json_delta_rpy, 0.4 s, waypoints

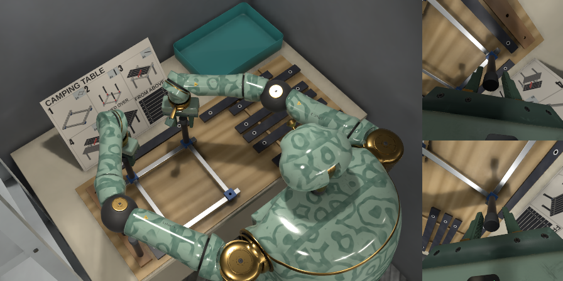R 587 39 172, 0 0 -100, 69 73 0, 42. L 596 262 171, 0 0 -100, 87 49 0, 42. Base. Camera -181 475 1557, 41 -29 -86, -62 -79 -3

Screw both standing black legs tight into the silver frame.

{"right": {"position": {"x": -0.3, "y": 0.4, "z": -0.5}, "rotation": {"roll": 0.0, "pitch": 0.1, "yaw": 1.0}, "grip": 0.17}, "left": {"position": {"x": -0.1, "y": -0.3, "z": -0.8}, "rotation": {"roll": 0.2, "pitch": -0.1, "yaw": 1.1}, "grip": 0.17}, "base": {"forward": 0.0, "left": 0.1, "turn_left": 0.0}}
